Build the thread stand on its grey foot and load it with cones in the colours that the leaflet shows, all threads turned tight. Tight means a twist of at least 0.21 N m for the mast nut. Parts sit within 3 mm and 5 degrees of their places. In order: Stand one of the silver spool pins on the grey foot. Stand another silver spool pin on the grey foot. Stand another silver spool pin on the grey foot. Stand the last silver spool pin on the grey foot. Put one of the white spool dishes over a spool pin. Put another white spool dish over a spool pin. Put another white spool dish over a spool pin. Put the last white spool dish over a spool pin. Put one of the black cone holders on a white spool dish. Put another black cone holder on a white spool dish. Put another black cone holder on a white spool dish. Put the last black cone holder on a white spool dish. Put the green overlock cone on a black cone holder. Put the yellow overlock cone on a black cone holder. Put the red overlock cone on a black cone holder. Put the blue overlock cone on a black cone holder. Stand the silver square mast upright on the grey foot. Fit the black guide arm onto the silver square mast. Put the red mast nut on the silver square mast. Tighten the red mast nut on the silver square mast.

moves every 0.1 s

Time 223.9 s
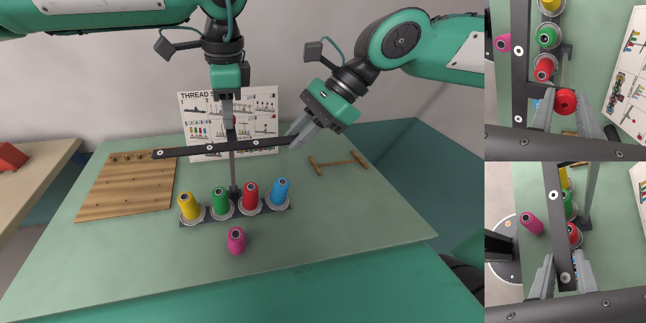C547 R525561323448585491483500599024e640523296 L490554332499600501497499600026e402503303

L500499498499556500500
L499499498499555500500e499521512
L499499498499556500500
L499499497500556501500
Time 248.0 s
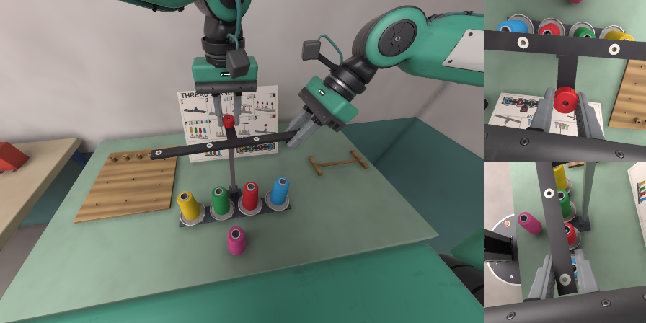C547 R525561324448585491483500599024e640522296 L490555332498600501400498499026e412480285

L499499498500557500500e485523521
L499499498500558500500
L499499498500558501500
L499499499499557501500e491524519
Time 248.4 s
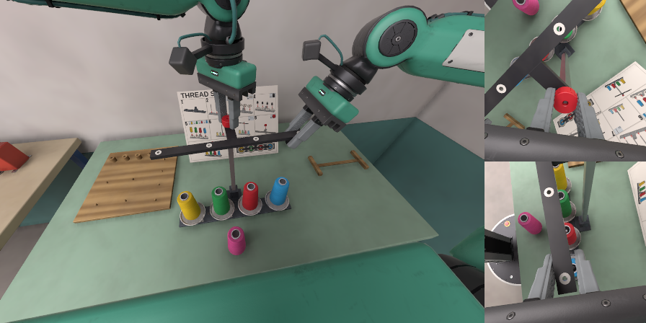C547 R525561324448585491483500599024e640522296 L490555332498600502425498566026e406489293

L499499499499557500500
R499499499 L499499499499557500500
R499499500 L499499499500557501500e495522516
L499499499499557501500
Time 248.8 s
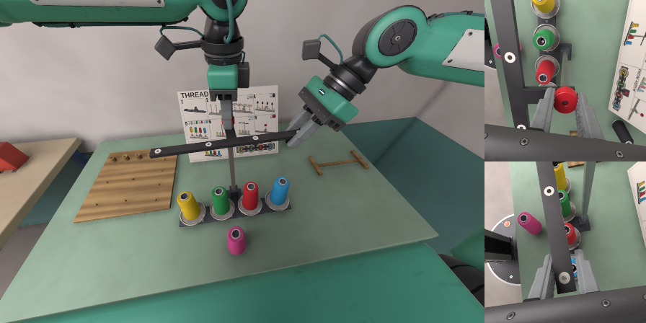C547 R525561325448585491483500599024e640522296 L490555332499600501498499600026e403499300

R499499500 L500499499499557501500
L499499500499557501500e498522514
R498499500 L499499500499557501500
R499499500 L499499500500557501500
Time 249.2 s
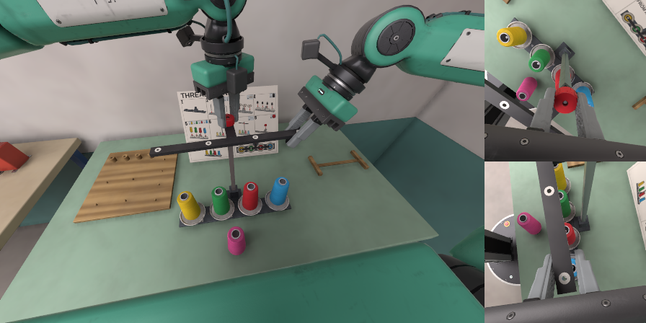C547 R525561325448585491483500599024e639522297 L490555333499600501579500561026e401508306

R499499500 L499500499500557501500e500520511
R499499500 L498500500500557501500
L498499499500552501500
L499499499500540501500
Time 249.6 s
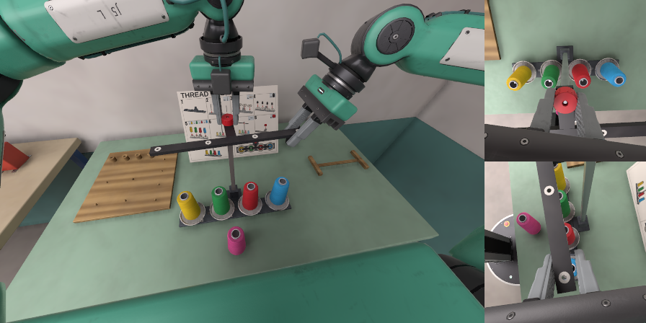C547 R525561325448585491483500599024e639522297 L490555333499600501600501496026e401516310

L499499499500529501500e503507505
L499499498500520501500
L499499498500514501500
hold
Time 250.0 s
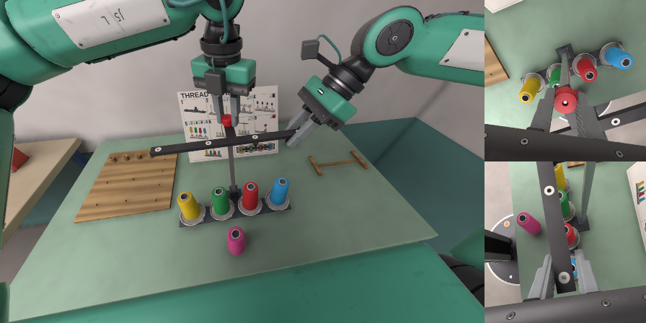C547 R525561325448585491483500599024e639522297 L490555333500600501593501463026e401519312

hold
hold
L499499498500520501500e501495498
L499499498500537501500e501495498
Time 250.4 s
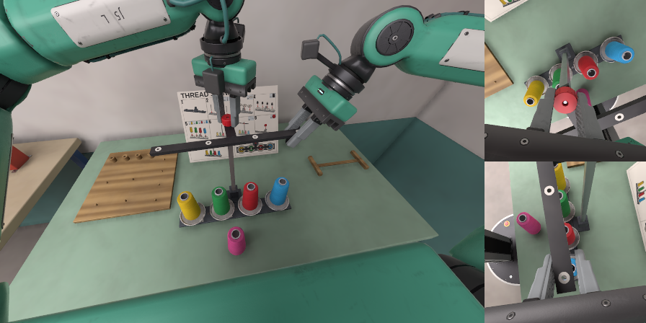C547 R525561325448585491483500599025e639522297 L490555333500600501585501447026e401518311

L499499498500530501500
hold
hold
hold
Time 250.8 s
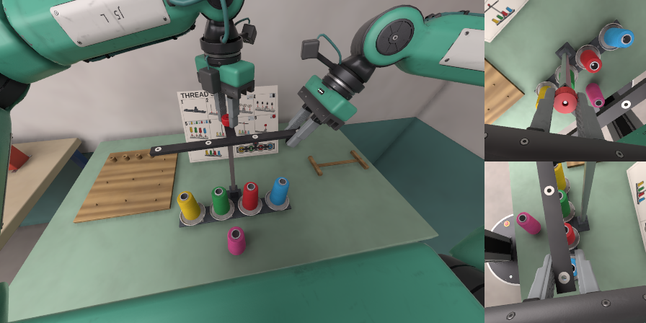C547 R525561325448585491483500599025e639522297 L490555333499600501574501433026e401518311

L499499498501501501514
hold
hold
R499500499
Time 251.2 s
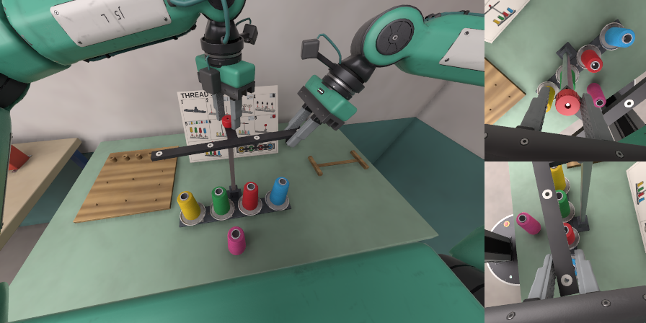C547 R525561326448585491483500599024e639522297 L490555333499600501574502433040e402518311

L499499499500497500500
L499499498500483500500
L499499498500468499500
L499499497500459499500e499487493
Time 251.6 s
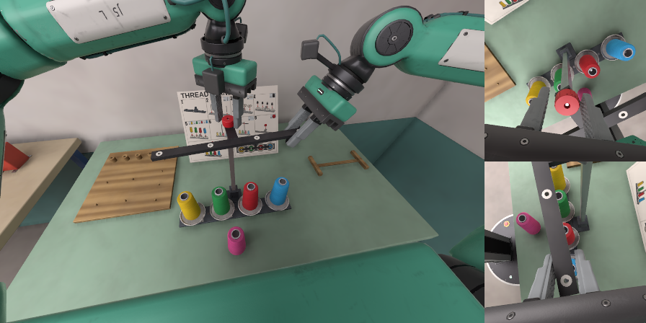C547 R525561326448585491483500599024e639522297 L490555333499600501591502459040e401516310

L499499497500457499500
L500499497500459499500
L500499497500458499500e500486492
L499499497500458499500
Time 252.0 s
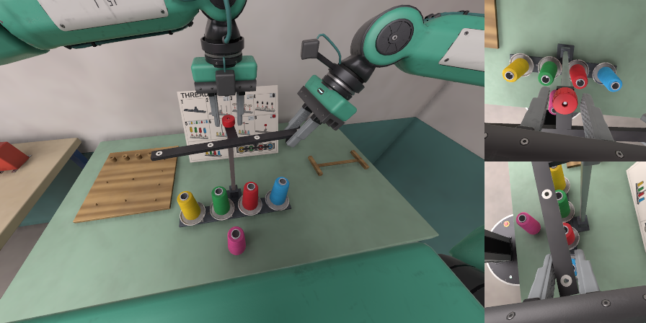C547 R525561326448585491483500599024e639522297 L490555332499600501598501519040e401509307

L499498497500461500500
L499499498500475500500
hold
hold
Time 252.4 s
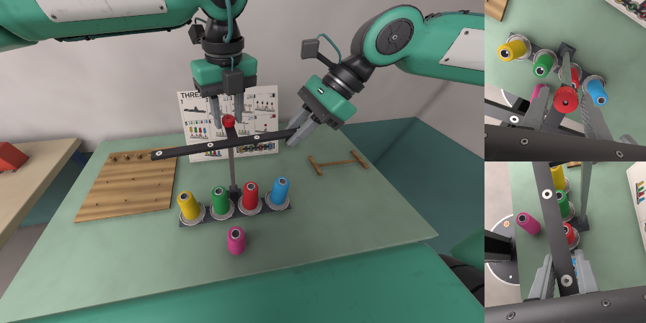C547 R525561326448585491483500599024e639522297 L490555332498600501588501547040e402506305

hold
L499499498500500499460
hold
hold
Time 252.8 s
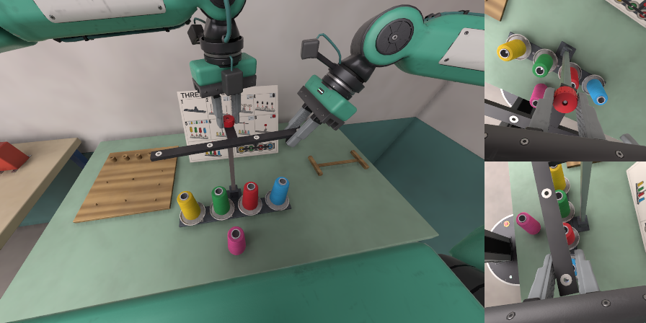C547 R525561326448585491483500599024e639522297 L490555332499600501588501547028e401506305

hold
L499499499500507500500
L499499500500519500500e501505504
L499499500500528501500
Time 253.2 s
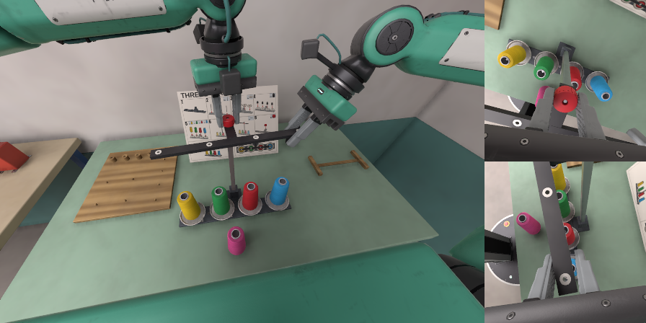C547 R525561326448585491483500599024e639522297 L490555332499600501595501531028e401507305

L499499500500531501500
L499499500500527501500
L498499500500519500500
L498499499500513500500
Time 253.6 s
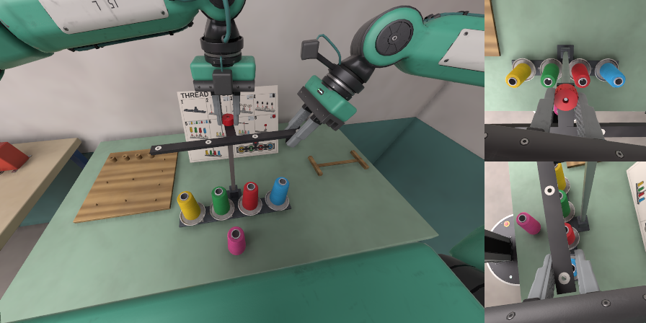C547 R525561326448585491483500599024e639522297 L490555333499600500600501500026e401511308

L499499498500511500500
L499499499500511501500
L499499499500511501500
L499499499500511500500
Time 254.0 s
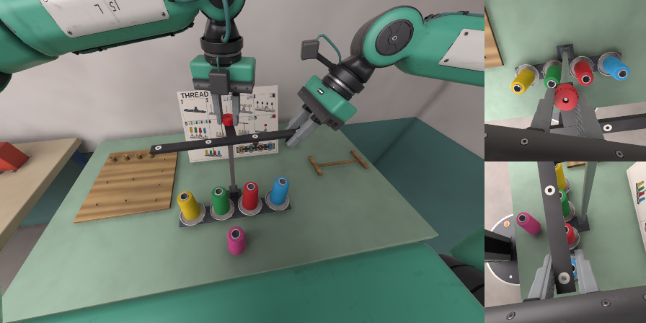C547 R525561326448585491483500599024e639522297 L490555333499600500599501484026e401513309

L499499499501511500500e501501501
L499499499501511500500
L499499499500511500500
L499499500500511501500
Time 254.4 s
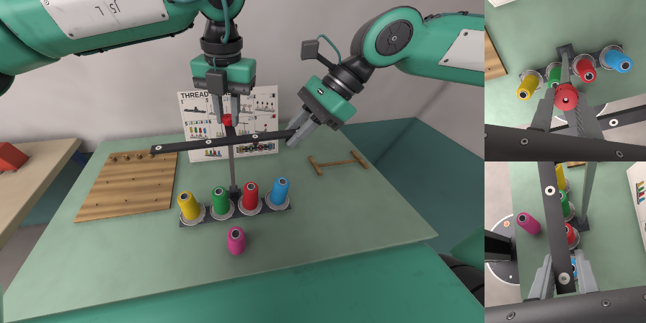C547 R525561326448585491483500599024e639522297 L490555333499600501595501469026e401514309

L499499500500511501500
L499499499500511500500
L499499499500511500500
L499499499500510500500
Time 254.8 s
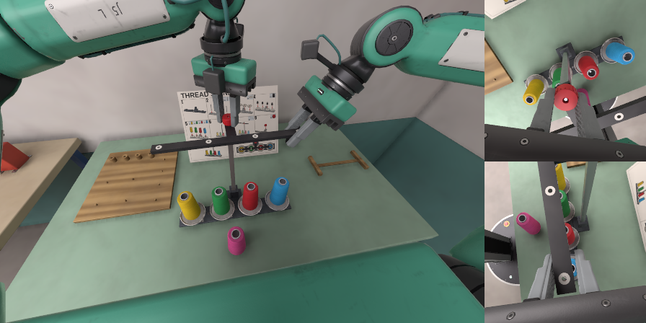C547 R525561326448585491483500599024e639522297 L490555333499600500590501456026e401515310

L499499499500510500500
L499499499500510500500
L500499499500510500500
L500499499500511500500
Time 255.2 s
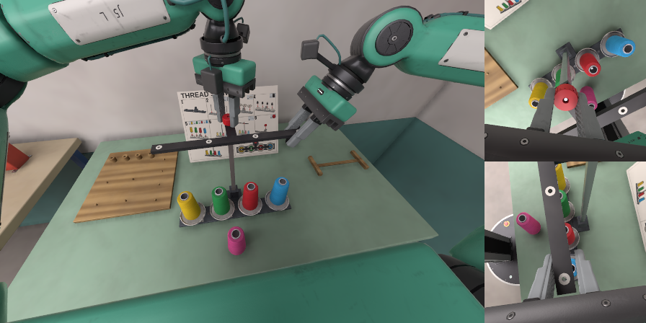C547 R525561326448585491483500599024e639522297 L490555333499600500583501444026e401517311

L499499499500513500500
L499499499501512500500
hold
hold
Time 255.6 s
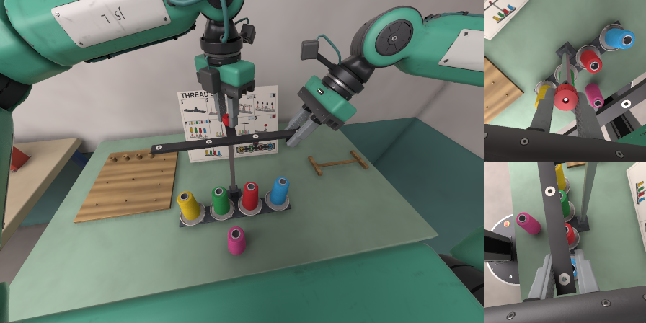C547 R525561326448585491483500599024e639522297 L490555333499600500576501435026e401518312

hold
R499499499500500500536 L499499498
L499499498500502500500
L499499498500504500500e500498499
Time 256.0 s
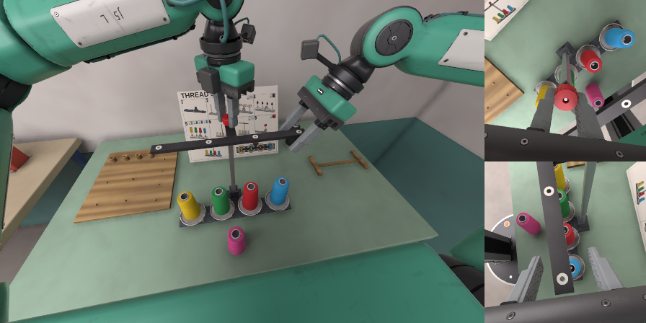C547 R525561326448585491483500599060e639522297 L490555333499600501575501434026e401518311

L499499498500507501500
L499499498500509501500
L499499499500510500500
hold
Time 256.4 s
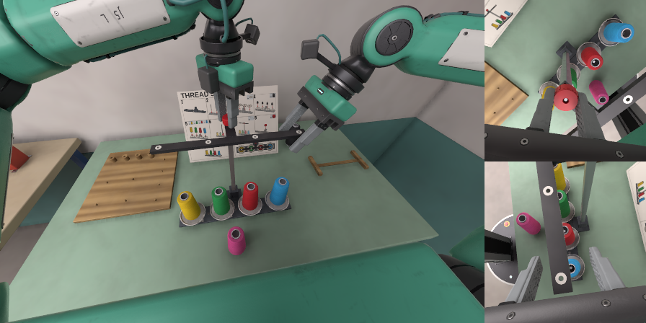C547 R525561326448585491483500599060e639522297 L489555333499600500569501428027e401518311

hold
hold
L499499498500504500509
L499499498500506500500
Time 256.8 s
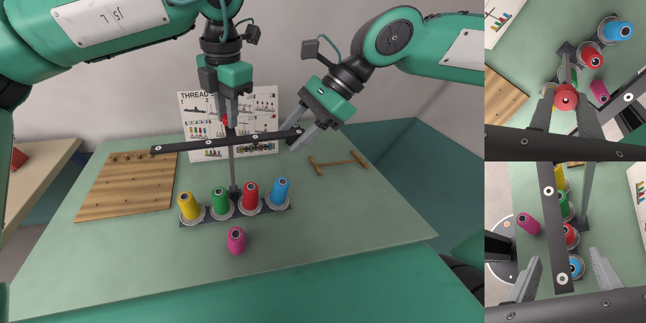C547 R525561326448585491483500599060e639522297 L489555333499600500566501425028e401519312

L499499498501506500500
L499499499501505500509
hold
hold
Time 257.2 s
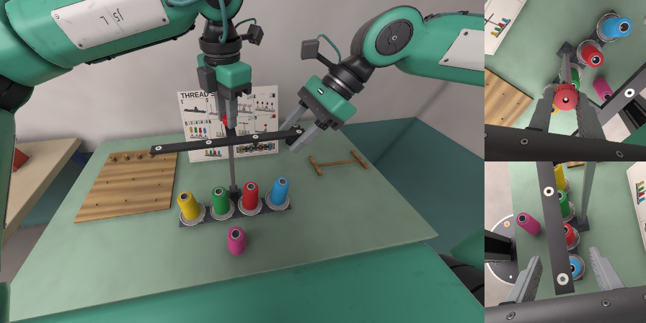C547 R525561326448585491483500599060e639522297 L489555333499600501562501421028e401519312

hold
L499499499500502501500
L499499499500504501500
L499499499500505500500
L499500499500506500500
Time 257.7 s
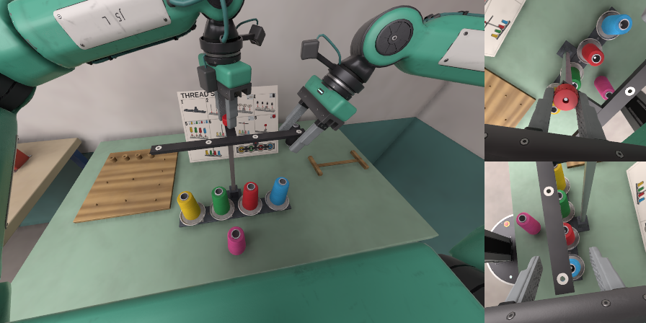C547 R525561326448585491483500599060e639522297 L489555333499600501558501419029e401520312

L499500499500506500500
L499499499500505500500
hold
L499499498501501500521
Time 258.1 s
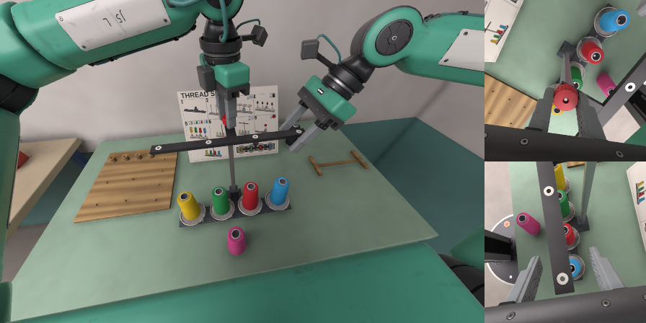C547 R525561326448585491483500599060e639522297 L489555333499600500553501415029e402521312

hold
hold
hold
R500497499 L499498499
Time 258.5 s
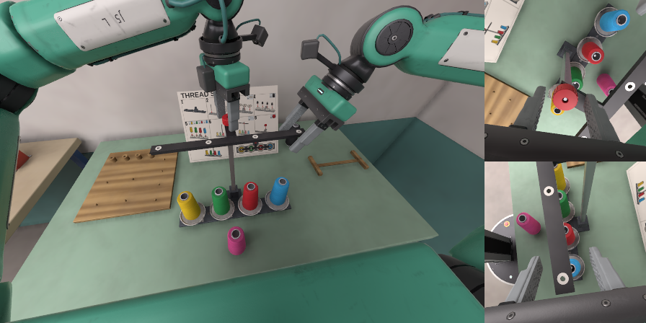C547 R525561326448585491483500599060e639522297 L489555333499600501553502415050e401520312

R505489500 L499488499
R512480501 L498477499
R524473502 L494470497
R534470504e513508481 L487471496
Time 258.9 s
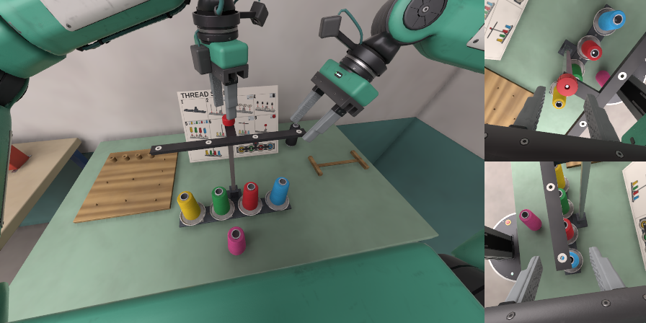C547 R531554327448585491483500599060e642524294 L489547333499600501553502415050e402517311

R541476506e515513479 L473477494e480492488
R543484506e515517481 L460486492e468498484
R536491505 L452491492e462504482
R526494504 L452493492e464507482
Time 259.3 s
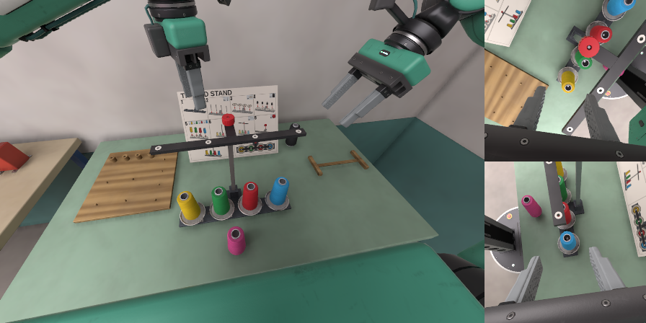C547 R547547329448585491483500599060e648531285 L474540331499600501553502415050e390516305

R513497502 L462494492e472506485
R505498500500500499500 L473495494e481504489
L486497497
L495499498
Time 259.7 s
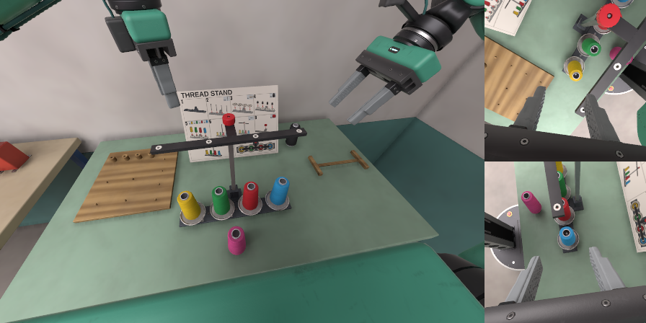C547 R551546330448585491483500599060e650532284 L462538329499600501553501415050e381517299

hold
hold
hold
hold
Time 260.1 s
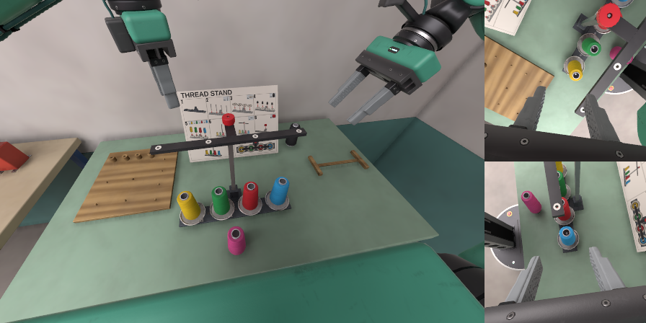C547 R551546330448585491483500599060e649532284 L462539329499600501553501415050e381517299

hold
hold
hold
hold
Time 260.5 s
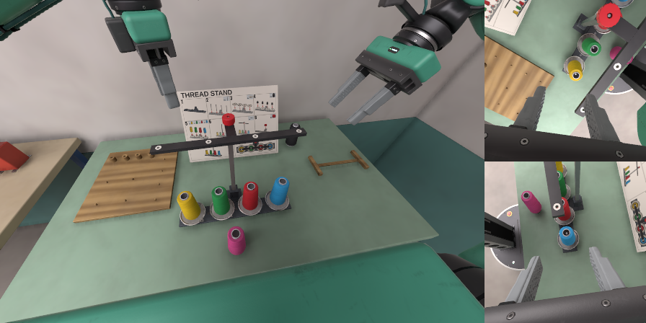C547 R551546330448585491483500599060e649532284 L462539329499600501553501415050e381517299

done
